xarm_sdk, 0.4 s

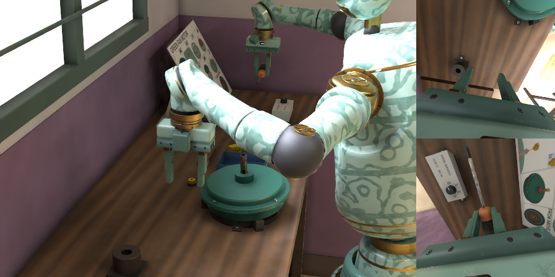R 576 -539 131, 0 0 -100, 98 20 0, 25. L 378 455 188, 1 1 -100, -98 -19 -1, 56. Base. Camera -203 1630 801, 38 -85 -37, -91 -42 1
right.set_servo_cartesian([575.9, -539.0, 131.5, 179.9, 0.0, 101.4])
right.set_gripper_position(196)
left.set_servo_cartesian([378.0, 454.9, 187.9, -179.3, 0.5, -79.1])
left.set_gripper_position(430)
base.move(0.0, 0.0, 0.0)

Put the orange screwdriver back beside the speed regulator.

right.set_servo_cartesian([577.4, -538.3, 108.1, 180.0, 0.0, 101.4])
right.set_gripper_position(126)
left.set_servo_cartesian([377.8, 455.1, 188.0, -179.2, 0.5, -79.1])
base.move(0.1, 0.0, 0.0)
